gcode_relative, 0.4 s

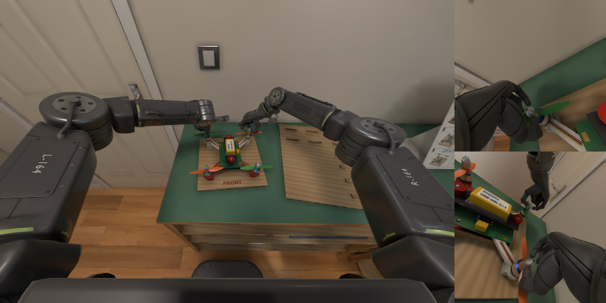R 649 -97 91, 0 0 -100, 34 94 -1, 12, tips 14 22 91, 15 57 92, 6 37 62, -8 33 55, -18 32 49. L 634 96 89, -1 -1 -100, -93 -36 2, 12, tips 15 -22 91, 16 -57 92, 5 -36 59, -8 -34 51, -18 -33 46. Base. Head 0 50. Camera 133 1 563, 64 0 -77, 0 -100 0

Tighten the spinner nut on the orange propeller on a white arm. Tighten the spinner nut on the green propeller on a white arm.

T1 G91 G1 X-0.3 Y-0.6 Z0.4 A0.0 B0.0 C0.0 S12.1
T1 M100 (little) 0.8 0.9 1.2
T2 G91 G1 X-2.0 Y-1.3 Z0.1 A0.4 B0.0 C18.9 S12.4
T2 M100 (index) -1.2 0.7 0.0
T2 M100 (middle) 0.0 0.1 1.1
T2 M100 (ring) 0.0 0.1 1.4
T2 M100 (little) 0.4 -0.1 1.0
